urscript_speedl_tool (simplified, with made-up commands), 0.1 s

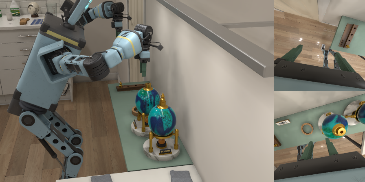R 26 610 1593, -1 100 -1, 16 -1 -99, 42. L -132 616 2271, 0 100 0, 17 0 -99, 110. Base. Camera 1694, 0 41 91, 100 1 0

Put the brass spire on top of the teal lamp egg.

right: speedl(in_tool([-0.035, -0.211, 0.081, 0.00, 0.00, 0.00]), a=5)
right: rq_move(158)
left: speedl(in_tool([0.000, 0.000, 0.000, 0.00, 0.00, 0.00]), a=5)
left: rq_move(0)
set_base([0.000, 0.000, 0.00])
